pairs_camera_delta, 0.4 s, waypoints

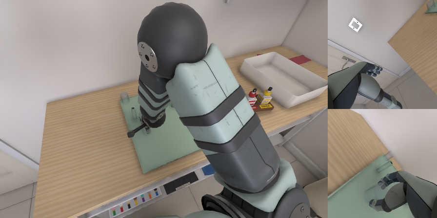R -79 76 662, -1 66 75, -38 -70 61, 37, tips 12 12 105, 20 62 106, 5 62 105, -9 34 55. L -494 200 351, 0 66 75, 54 63 -56, 81, tips 13 10 103, 18 -89 104, 3 -89 105, -11 -90 102. Base. Head -33 48. Camera 600, 0 -66 -75

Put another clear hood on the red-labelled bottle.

R: position x=+19 y=-48 z=-47 rotation rx=+0.0 ry=+0.3 rz=-0.2 grip=-17 thumb thumb_x=+1 thumb_y=+21 thumb_z=-4 index index_x=-1 index_y=-8 index_z=-2 middle middle_x=+0 middle_y=-9 middle_z=-3 ring ring_x=+0 ring_y=+0 ring_z=-3 | L: position x=+0 y=+0 z=+0 rotation rx=+0.0 ry=+0.0 rz=+0.0 | base forward=+0 left=+0 turn_left=+0.0
